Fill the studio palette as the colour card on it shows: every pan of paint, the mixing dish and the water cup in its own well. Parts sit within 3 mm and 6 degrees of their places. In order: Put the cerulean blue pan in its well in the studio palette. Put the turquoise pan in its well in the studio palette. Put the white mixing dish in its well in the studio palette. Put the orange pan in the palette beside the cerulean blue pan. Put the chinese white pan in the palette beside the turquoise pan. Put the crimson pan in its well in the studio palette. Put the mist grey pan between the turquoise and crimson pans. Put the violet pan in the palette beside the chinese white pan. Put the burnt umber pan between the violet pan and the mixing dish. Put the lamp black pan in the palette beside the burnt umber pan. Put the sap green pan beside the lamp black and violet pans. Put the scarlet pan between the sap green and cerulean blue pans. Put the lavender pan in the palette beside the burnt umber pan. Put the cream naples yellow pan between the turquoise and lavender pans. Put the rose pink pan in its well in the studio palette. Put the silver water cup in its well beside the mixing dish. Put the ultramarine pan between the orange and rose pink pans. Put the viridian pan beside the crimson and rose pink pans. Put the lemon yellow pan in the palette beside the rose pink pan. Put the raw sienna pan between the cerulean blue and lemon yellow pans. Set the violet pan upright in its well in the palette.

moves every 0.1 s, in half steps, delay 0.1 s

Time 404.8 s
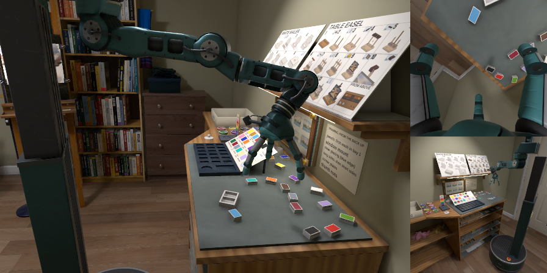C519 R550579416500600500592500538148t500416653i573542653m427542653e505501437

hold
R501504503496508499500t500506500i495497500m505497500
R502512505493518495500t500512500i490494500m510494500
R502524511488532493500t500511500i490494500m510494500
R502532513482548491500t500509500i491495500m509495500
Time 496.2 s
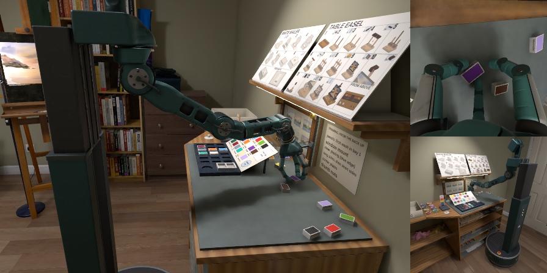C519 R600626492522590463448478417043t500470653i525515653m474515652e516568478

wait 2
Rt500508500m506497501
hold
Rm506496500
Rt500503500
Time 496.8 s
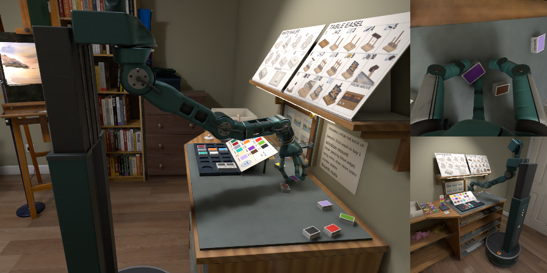C519 R600627492522590463448478417037t500476653i525515653m477513653e516568478

Rt500504499m506496498
Rt500506498m508495497
Rt500507497m510494496
Rt500508497m510494496
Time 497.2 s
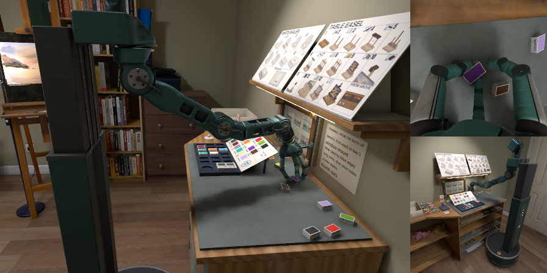C519 R600627492522590463448478417034t500477653i525515653m479512653e516568478

Rt500509496
Rt500509496
hold
hold
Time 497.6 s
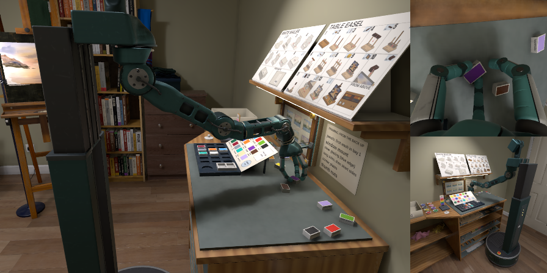C519 R600627492522590463448478417034t500478652i525515653m479512654e516568478

R500482500
R500464500500500498500
R496460500498498494500
R492466501497496488500
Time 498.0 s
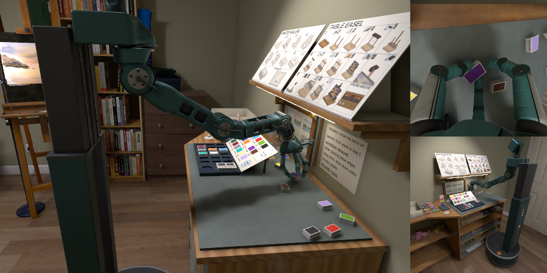C519 R600622492523590463448479417034t500478652i525515653m479512654e515569478

R486464503498496480500
R476460504498496476500
R463454505498496474500
R453448508498494474500
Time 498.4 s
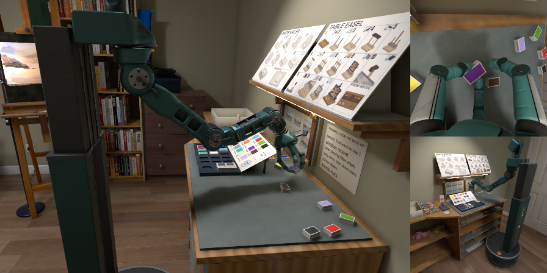C519 R596614493538584462448486416034t500478652i525515653m479512654e507579477

R437446515500492476500
R424446524502490478500
R411452533503484486500
R402462542504476494500
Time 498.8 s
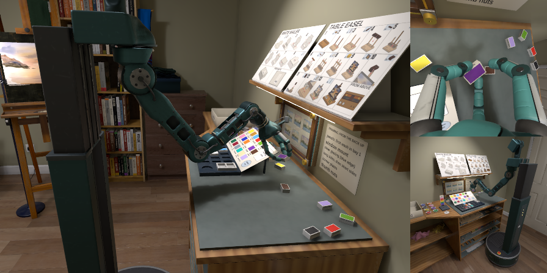C519 R582602497555577467453496412033t500478652i525515653m479512654e494591476

R397476554504468502500
R395488562506462506500
R396498568505456510500
R398506570503454514500
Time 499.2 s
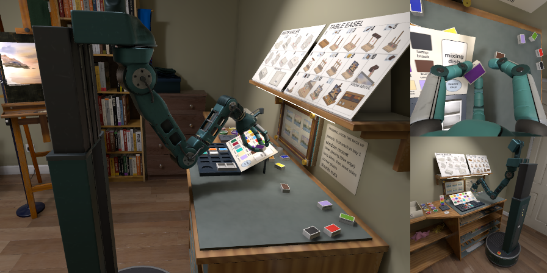C519 R560597509560578485477499403033t500478652i525515653m479512654e482598476

R400514572501452514500
R402520574501450514500
R404528575497450514500
R406536573493448511500
